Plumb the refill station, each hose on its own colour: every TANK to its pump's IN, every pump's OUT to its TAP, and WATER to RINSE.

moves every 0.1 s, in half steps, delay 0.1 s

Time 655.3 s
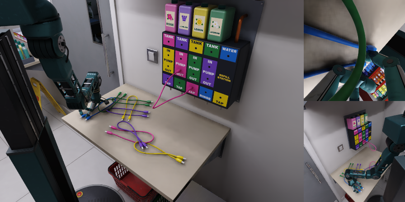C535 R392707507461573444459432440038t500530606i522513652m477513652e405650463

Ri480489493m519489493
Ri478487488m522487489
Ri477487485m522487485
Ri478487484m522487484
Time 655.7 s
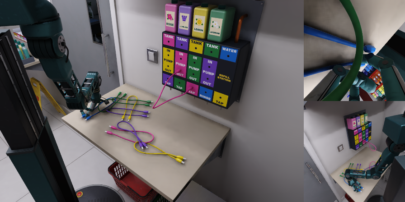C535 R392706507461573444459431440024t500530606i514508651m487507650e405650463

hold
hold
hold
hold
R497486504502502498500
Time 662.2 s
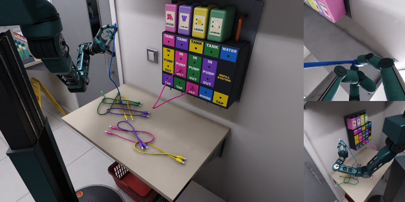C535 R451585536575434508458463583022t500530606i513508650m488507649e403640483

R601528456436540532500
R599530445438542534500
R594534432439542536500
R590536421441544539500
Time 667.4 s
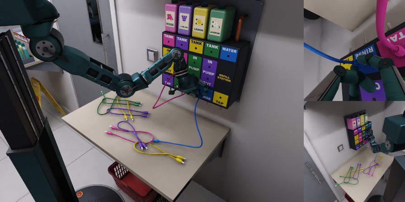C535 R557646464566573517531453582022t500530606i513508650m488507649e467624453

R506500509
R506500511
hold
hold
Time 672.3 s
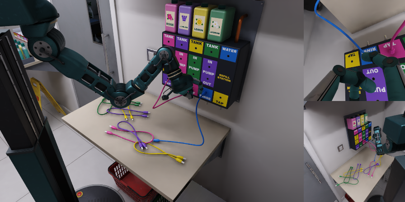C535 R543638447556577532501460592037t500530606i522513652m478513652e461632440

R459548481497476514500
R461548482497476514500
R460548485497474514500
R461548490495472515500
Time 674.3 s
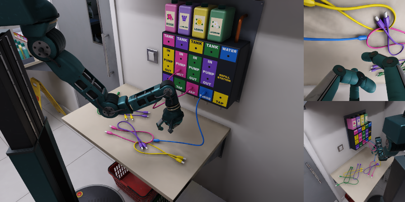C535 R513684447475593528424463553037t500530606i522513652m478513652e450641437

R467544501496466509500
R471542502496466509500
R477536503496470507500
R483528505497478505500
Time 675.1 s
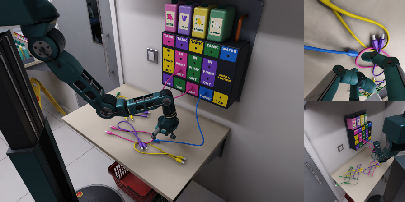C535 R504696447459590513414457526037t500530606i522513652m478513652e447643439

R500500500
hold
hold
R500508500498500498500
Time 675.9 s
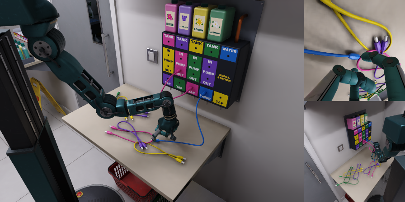C535 R504700447459590512413457526037t500530606i522513652m478513652e447643439

R504524499
R504518499
R502512498
hold
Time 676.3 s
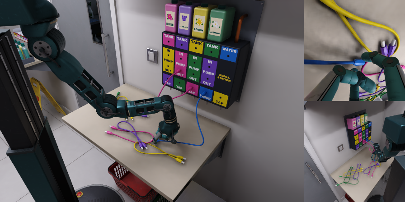C535 R505704447460591513413458527037t500529606i522513652m478513652e447642439

hold
hold
hold
Ri491495500m509495500
Ri480489492m519489493
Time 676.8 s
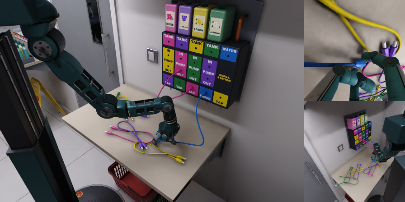C535 R505705447460591513413458527037t500529606i522513652m478513652e447642439

Ri478487488m522487489
Ri478487484m522487485
Ri478487484m522487484
Ri478487484
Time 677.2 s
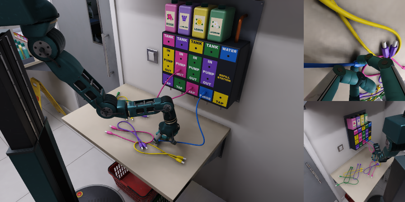C535 R505705447460591513413458527023t500530606i512507650m487508650e447642439

hold
hold
hold
R515496497
R533488491
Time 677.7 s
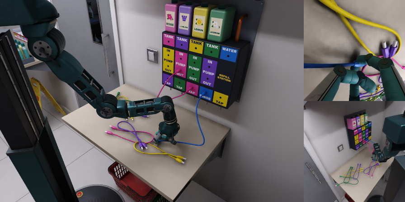C535 R506705447460591513413458527023t500530606i512507649m487508650e448642439

R553462481502506498500
R565436471507512495500
R562408458515524487500
R548392445520534482500
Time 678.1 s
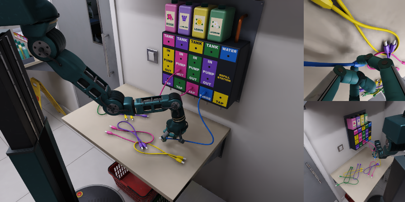C535 R518693442465591521414460532023t500529606i512507649m487508650e457636435

R532384435523540476500
R523382431524542474500
R512382431524544474500
R508382432522544474500
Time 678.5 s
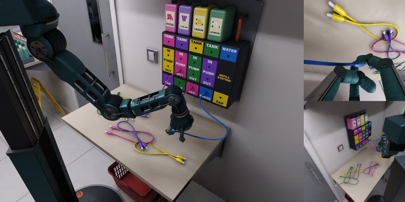C535 R524668428491590543420468551023t500530606i512507649m487508650e456636425

R505384438520546474500
R506380444520550474500
R515378460520556474500
R530378476519562475500
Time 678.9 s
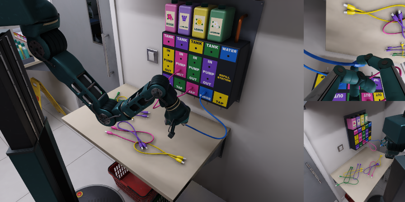C535 R527643417526582552437473573023t500530606i512507649m487508650e455635417

R553386499519566477500
R576398520517566477500
R590410539517562479500
R591416552515558479500
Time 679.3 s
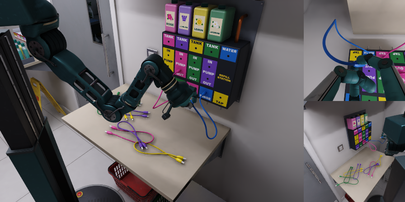C535 R542621420560568541471470591023t500529606i512507649m487508650e463629421

R587420561513554478500
R581420570511550476500
R573422579509544475500
R564428583507540475500
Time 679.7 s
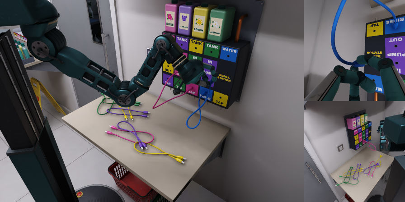C535 R559605433581554521499465594023t500530606i512507649m487508650e473620436

R551440578505530478500
R539456567501520484500
R527472547500510490500
R517486528
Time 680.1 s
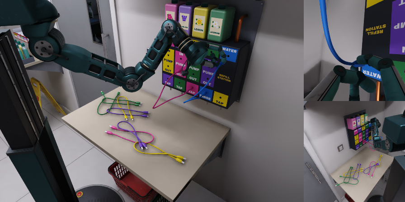C535 R568595447589544508510463592023t500529606i512507649m487508650e476612449

R508496510500502498500
hold
hold
hold
hold
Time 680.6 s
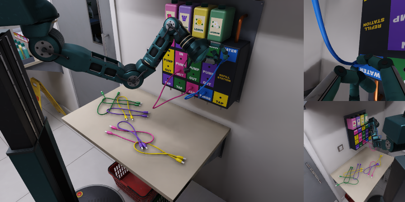C535 R569594448590543508510462592023t500530606i512507649m487508650e476612451

hold
R503498507499500504500
R505498513497502505500
R508498518
R509500516
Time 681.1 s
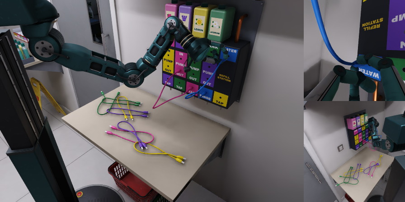C535 R570594450589545507512464592023t500529606i512507649m487508650e477609452

R509500514
R508500510
R506500509
R506502509
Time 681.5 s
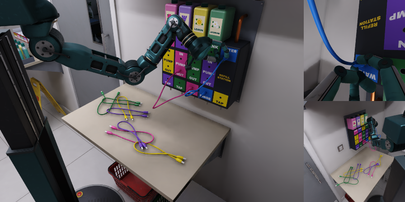C535 R572594452589545506512464592023t500530606i513507649m487507650e477608454

R506502509500498500500
hold
hold
R512504519
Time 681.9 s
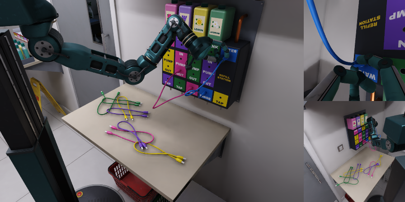C535 R572594452589545506512464592023t500530606i513507649m487507649e477608454

R520504531498498502500
R523506536497498504500
R523506537497496504500
R524508540
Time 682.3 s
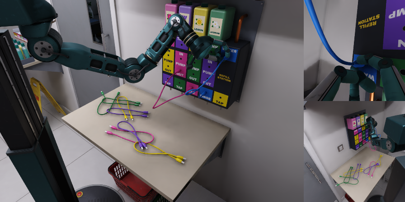C535 R573594453588547505513465593022t500529606i513507649m488507649e478605455

R526510542498494502500
R526510542495494503500
R518508539495496505500
R518506539493496505500
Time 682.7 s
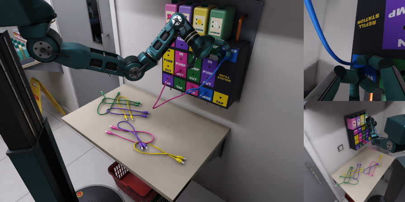C535 R574594454588548505513467594022t500530606i512507649m487507649e479604456

R517506536
R509506524503496496500
R502504511510498492500
R497502504509498494500
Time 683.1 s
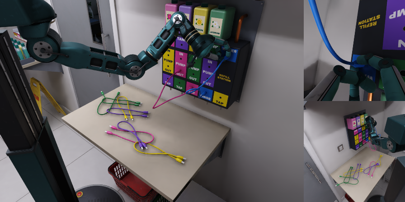C535 R574594454587548504513468594022t500529606i512507649m487507649e479604456

R494500499505500497500
R495500497
hold
R496498497
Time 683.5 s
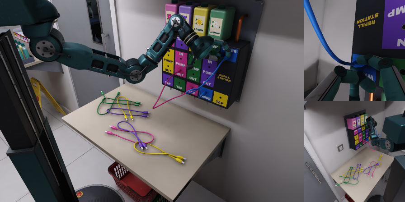C535 R574594454589545507512463592023t500530606i512507649m487508649e478607454

hold
Ri495497495m504497496
Ri511506497m489506497
Rm489506497
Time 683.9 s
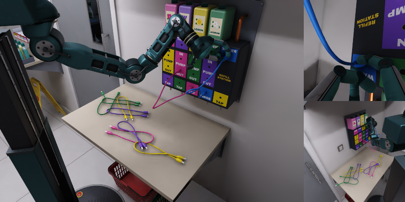C535 R574594454589545507512464592023t500530606i513507649m487508650e478607454

Ri511506497m489506497
R498500500i508505503m494504503
R499502504i502501505m499500505
Ri497498505m503498505
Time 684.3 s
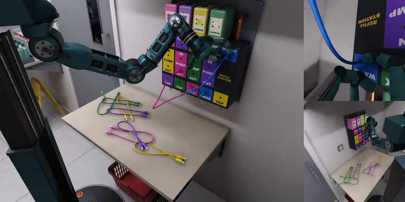C535 R573594453589545506512463592042t500529606i526515647m474515648e478607454

Ri496498503m503498503
Ri497498502
hold
hold
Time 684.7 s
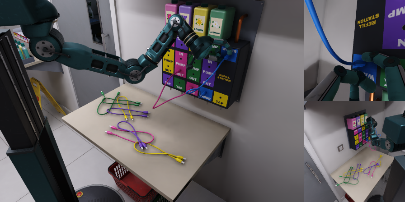C535 R573594453589545506512464592038t500530606i522513652m477513652e478607454

hold
hold
hold
R487496495
R468492487
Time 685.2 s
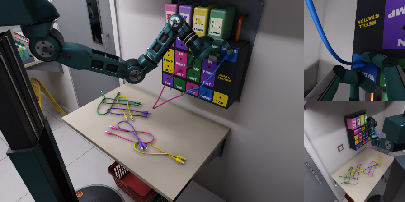C535 R573594453589545507512464592037t500530606i522513652m477513652e478607454

R441504469503502496500
R419524458509504494500
R403552474519510488500
R398568501531514480500
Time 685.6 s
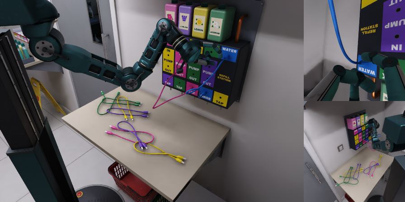C535 R557598447591541506513457589037t500529606i522513652m477513652e470621450

R396572539540520476500
R398566566547522473500
R398558579553526472500
R396554576555528473500
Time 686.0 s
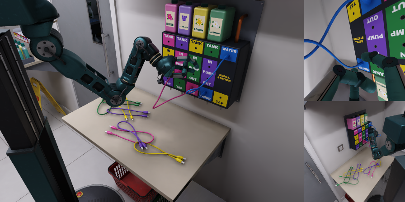C535 R537611457598521502514429569037t500530606i522513652m477513652e448640454

R394552568556528477500
R396556558557528481500
R402562547556528485500
R409570544553530491500
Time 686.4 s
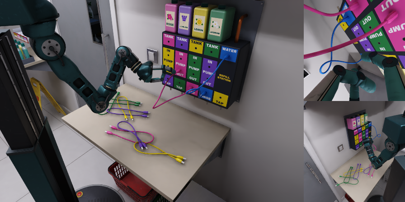C535 R515622469599509487513406533037t500530606i522513652m477513652e427649454

R419584546549530498500
R427596546546530506500
R437606546542530513500
R443610545539530516500
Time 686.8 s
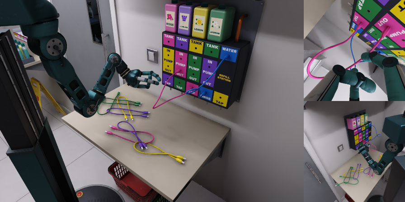C535 R499641478594518471518402498037t500530606i522513652m477513652e416652452

R444612543534532522500
R442610543532534525500
R436604544531538527500
R428600542533542529500
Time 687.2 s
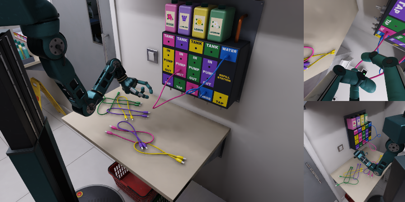C535 R487664487580540456529409470037t500530606i522513652m477513652e415652455

R418592542530546531500
R412586541530548533500
R412580541528550532500
R416576542526548534500
